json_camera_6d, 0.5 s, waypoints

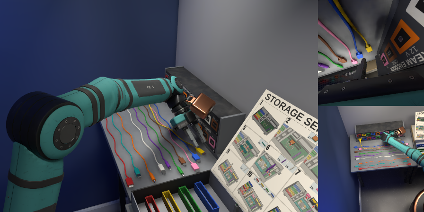R 147 132 995, 48 87 -11, 82 -40 40, 27. Camera 641, 2 -88 -48
{"arm": {"position": [0.147, 0.132, 0.995], "rotation": [-0.306, 0.286, 0.908, 0.824, -0.398, 0.403], "gripper": 0.027}}

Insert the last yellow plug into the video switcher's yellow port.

{"arm": {"position": [0.149, 0.156, 1.011], "rotation": [-0.386, 0.307, 0.870, 0.754, -0.438, 0.489], "gripper": 0.027}}
